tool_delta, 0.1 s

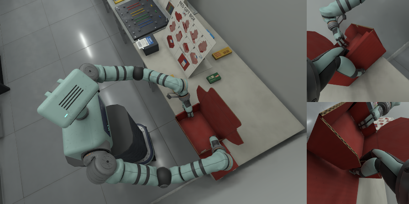R 237 990 150, 26 96 8, -16 -3 99, 0, tips 10 34 104, 17 43 104, 2 45 104. L 101 985 331, 5 100 -8, -47 10 88, 20, tips 13 -26 104, 18 -59 105, 4 -60 104. Base. Camera 1859, -10 92 39, 99 11 0

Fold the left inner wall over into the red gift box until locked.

R500500500500500500501t507531482i499482490m503483489 L499504499500500500480t504470485i499521492m500510496 B500500500
